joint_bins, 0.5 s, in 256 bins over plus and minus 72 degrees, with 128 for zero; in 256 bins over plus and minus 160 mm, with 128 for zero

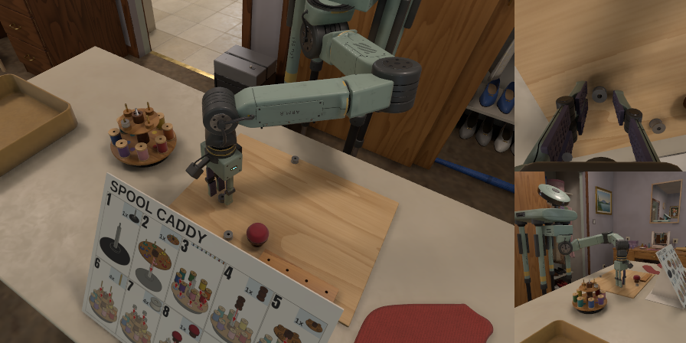R joints -51 102 92 103 79 85 -34, 729 -4 37, 0 0 -100, 28 96 0, 34. Torso joints 592. Base. Camera 1168 325 709, -60 -32 -73, -52 85 5

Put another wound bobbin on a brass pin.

128 127 130 128 129 127 128 73 128 128 128 128
